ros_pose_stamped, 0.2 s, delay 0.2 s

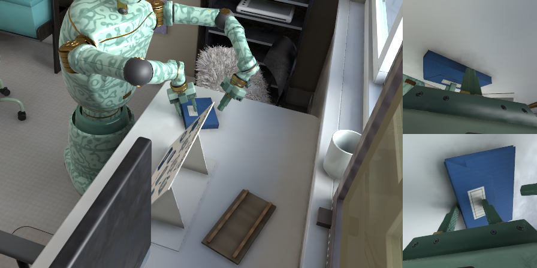R 462 23 28, 23 20 -95, 73 62 30, 56. L 572 115 37, -26 -44 -86, 86 -51 0, 0. Base. Camera 1116 -1160 1065, -33 68 -65, 86 50 9
right_pose: {position: {x: 0.4622, y: 0.0230, z: 0.0276}, orientation: {x: 0.416, y: 0.896, z: 0.140, w: 0.063}}
right_gripper: {position: 0.0555}
left_pose: {position: {x: 0.5724, y: 0.1151, z: 0.0374}, orientation: {x: 0.838, y: 0.477, z: -0.228, w: 0.132}}
left_gripper: {position: 0.0000}
base: {forward: 0.0000, left: 0.0000, turn_left: 0.000}

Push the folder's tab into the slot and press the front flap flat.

right_pose: {position: {x: 0.4620, y: 0.0236, z: 0.0246}, orientation: {x: 0.416, y: 0.898, z: 0.128, w: 0.060}}
right_gripper: {position: 0.0553}
left_pose: {position: {x: 0.5735, y: 0.1172, z: 0.0411}, orientation: {x: 0.838, y: 0.478, z: -0.229, w: 0.133}}
base: {forward: -0.0001, left: 0.0002, turn_left: 0.000}
